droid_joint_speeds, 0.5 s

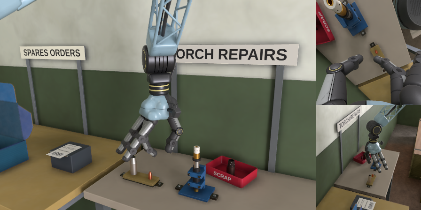R joints 6 54 46 103 -53 47 -104, 663 312 114, 0 -1 -100, -99 16 -1, 28, tips 0 -27 176, 30 125 157, 0 25 178, -30 123 159. Torso joints 498. Camera 204 -315 456, 57 79 -25, 81 -59 -3

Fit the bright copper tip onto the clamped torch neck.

[-0.06, 0.03, -0.01, 0.10, -0.14, -0.07, -0.13, 0.81, 0.000, 0.000, 0.000, 0.000, 0.000, 0.000, 0.000, 0.000, 0.000, 0.000, 0.000, 0.000, 0.000]
